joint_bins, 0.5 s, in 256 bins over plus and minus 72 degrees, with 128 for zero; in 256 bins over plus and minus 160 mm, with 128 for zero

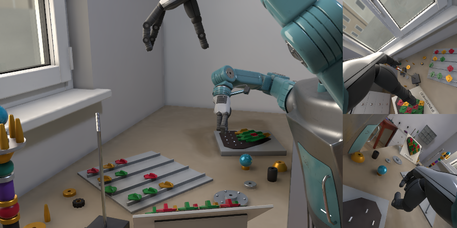R joints 127 103 -92 136 125 -69 -38, 373 -290 81, -1 11 -99, 34 94 10, 9, tips 17 30 107, 18 64 108, 6 43 74. L joints 158 16 -80 66 94 -105 52, 560 87 416, 0 0 -100, -100 0 0, 96, tips 15 12 123, 21 -106 124, 4 -106 125. Torso joints 83. Base. Camera 618 846 464, -5 -96 -26, -100 6 -1

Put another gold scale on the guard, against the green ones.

121 86 130 127 81 152 202 24 128 128 128 128 128 128 128 128 128 128 128 128 128 128 128 128 255 128 128 128 128 128 128 128 128 128 128 128 128 128
